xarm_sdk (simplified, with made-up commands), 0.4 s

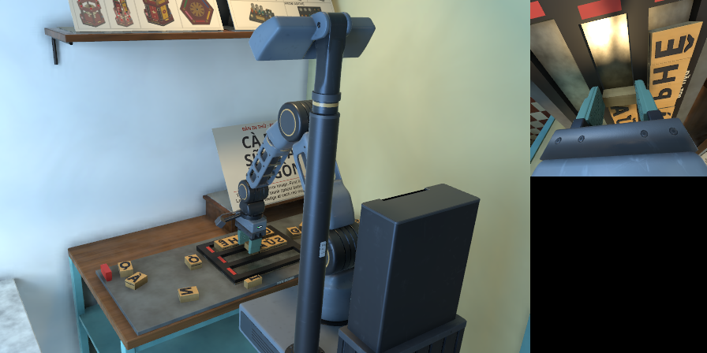R 451 11 56, 7 1 -100, 100 6 7, 49. Base. Camera -711 695 790, 79 -50 -35, -52 -85 4
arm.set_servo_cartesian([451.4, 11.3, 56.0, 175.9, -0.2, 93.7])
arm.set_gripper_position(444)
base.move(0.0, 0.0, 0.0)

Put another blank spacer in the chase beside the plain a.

arm.set_servo_cartesian([452.5, 8.9, 47.3, 178.7, -0.1, 93.7])
arm.set_gripper_position(362)
